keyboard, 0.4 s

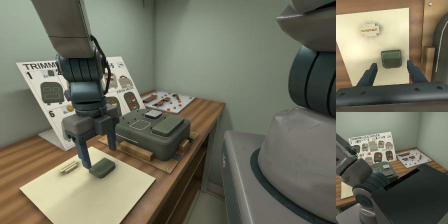R -169 263 317, 0 100 1, 50 -1 87, 67. Base. Camera 324, 1 40 92, 100 -3 0

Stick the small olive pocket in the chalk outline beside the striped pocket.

> f4 s1
